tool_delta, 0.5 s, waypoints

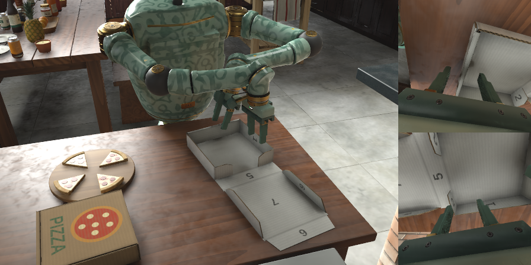R 167 620 977, 3 100 0, -45 2 89, 52. L 55 651 1122, -30 95 -13, 42 0 -91, 60. Base. Camera 718, -2 53 85, 100 3 0

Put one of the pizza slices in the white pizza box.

R606504490497502523537 L553499438498510490500
